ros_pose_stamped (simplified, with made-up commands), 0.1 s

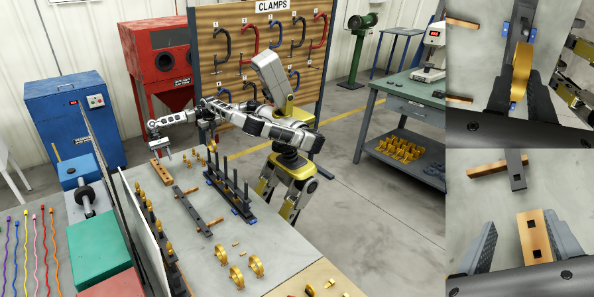R 582 -324 145, 1 62 -79, 100 -2 0, 55. L 364 -175 277, 0 0 -100, -100 2 0, 18. Base. Camera 955 956 1019, -43 -73 -53, -85 53 -4
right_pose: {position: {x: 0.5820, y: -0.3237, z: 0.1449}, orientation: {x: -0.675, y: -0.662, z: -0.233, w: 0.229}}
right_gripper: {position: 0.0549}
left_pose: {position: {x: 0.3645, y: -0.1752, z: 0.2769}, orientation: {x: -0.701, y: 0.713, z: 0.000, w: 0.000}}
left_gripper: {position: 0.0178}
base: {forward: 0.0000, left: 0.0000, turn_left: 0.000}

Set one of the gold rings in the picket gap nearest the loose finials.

right_pose: {position: {x: 0.5820, y: -0.3236, z: 0.1449}, orientation: {x: -0.674, y: -0.663, z: -0.233, w: 0.230}}
left_pose: {position: {x: 0.3646, y: -0.1743, z: 0.2513}, orientation: {x: -0.702, y: 0.713, z: 0.000, w: 0.001}}
left_gripper: {position: 0.0005}
base: {forward: -0.0002, left: 0.0000, turn_left: 0.000}
